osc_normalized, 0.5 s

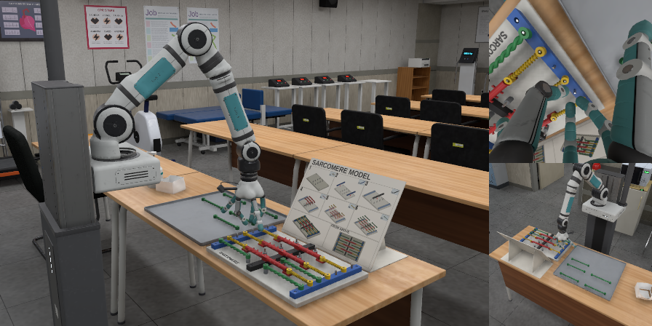R 487 -94 805, 1 -1 -100, 100 8 1, 19, tips 0 -17 146, 111 -36 131, 10 14 146, -10 14 146, -113 -36 129. Base. Camera -332 -1441 1404, 50 83 -24, 86 -51 -1

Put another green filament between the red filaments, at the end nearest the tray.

[0.050, 0.753, 0.001, -0.058, 0.002, -0.003, 0.76, 0.000, 0.000, 0.000, 0.000, 0.000, 0.000, 0.000, 0.000, 0.000, 0.000, 0.000, 0.000, 0.000, 0.000, 0.000, 0.000, 0.000, 0.000]
